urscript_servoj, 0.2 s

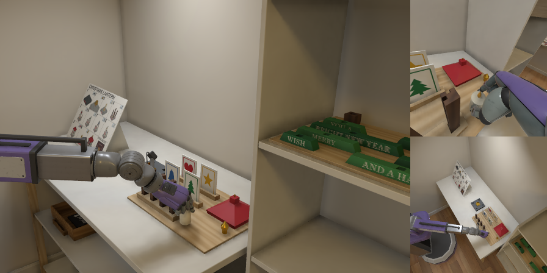R joints 23 87 124 11 -44 24, 756 -238 870, 30 33 -89, 73 -69 -1, 7, tips 15 34 122, 16 80 123, 6 32 75, -8 28 69, -17 30 59. Torso joints 578. Base. Camera 371 -1199 1494, 41 84 -35, 90 -43 1
servoj([0.4062, 1.5135, 0.124, 0.1956, -0.7613, 0.4219])
rq_move(236)
set_thumb([0.015, 0.034, 0.122])
set_index([0.016, 0.080, 0.123])
set_middle([0.006, 0.032, 0.075])
set_ring([-0.008, 0.028, 0.069])
set_little([-0.017, 0.030, 0.059])
set_torso([0.578])
set_base([0.000, 0.000, 0.0000])

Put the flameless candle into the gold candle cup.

rq_move(255)
set_thumb([0.017, 0.051, 0.115])
set_index([0.016, 0.067, 0.123])
set_middle([0.007, 0.032, 0.071])
set_ring([-0.008, 0.028, 0.065])
set_little([-0.017, 0.031, 0.057])
set_base([0.000, 0.000, -0.0001])
